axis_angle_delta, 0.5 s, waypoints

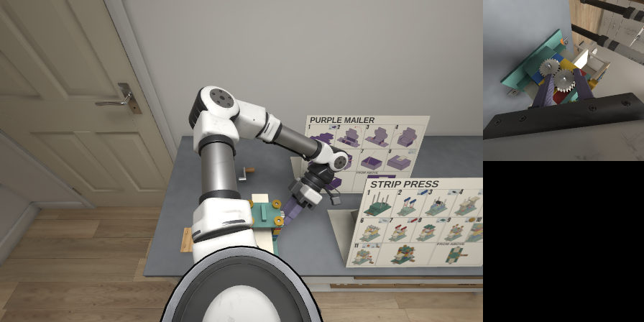R 495 -132 108, -52 58 -63, -78 -1 63, 35. Base. Head 0 50. Camera 247 0 672, 64 0 -77, 0 -100 0

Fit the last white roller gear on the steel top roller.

position: 0.0 0.3 0.0; rotation: -0.88 0.12 0.45 0.2; gripper: 5.0
